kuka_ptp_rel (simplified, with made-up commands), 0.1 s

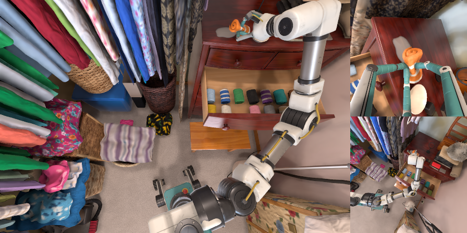R joints 113 67 -48 79 -110 94 -108, 702 -509 1174, 73 -9 -68, 21 -91 35, 10, tips 0 -10 198, 12 14 200, -5 -3 196. Torso joints 179. Base. Camera 235 -29 1669, 34 -12 -93, -34 -94 0

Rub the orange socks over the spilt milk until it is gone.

GRIP(0.0)
